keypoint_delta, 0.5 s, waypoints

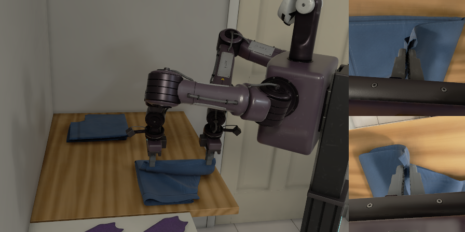R 170 726 1382, -3 98 19, 13 19 -97, 9. L -43 727 1344, -3 98 19, -13 -19 97, 4. Base. Camera 813, 2 37 93, 100 -6 0

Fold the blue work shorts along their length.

R505529466500497506497497515 L506528465499497508496498517 B500500500
